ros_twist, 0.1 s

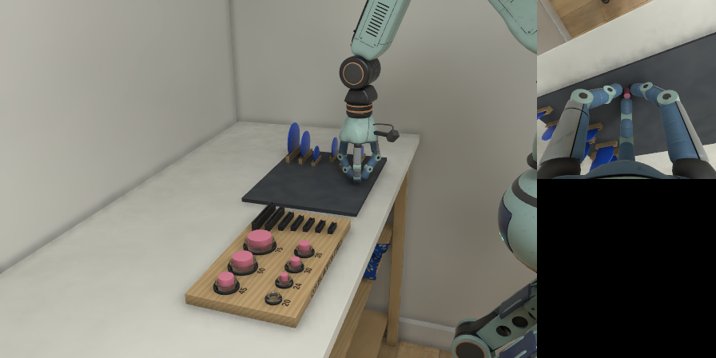R 379 -61 29, 0 0 -100, 77 64 -1, 15, tips 0 -16 146, 13 8 147, -13 8 146. Base. Camera 122 1093 504, 36 -85 -38, -93 -38 -4

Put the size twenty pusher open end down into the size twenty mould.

twist: {linear: {x: -0.001, y: -0.004, z: -0.005}, angular: {x: 0.00, y: 0.00, z: 0.09}}
gripper: {position: 0.015}
thumb: {thumb_x: 0.000, thumb_y: 0.000, thumb_z: 0.000}
index: {index_x: 0.000, index_y: 0.000, index_z: 0.000}
middle: {middle_x: 0.000, middle_y: 0.000, middle_z: 0.000}
cmd_vel: {linear: {x: 0.000, y: 0.000}, angular: {z: 0.00}}
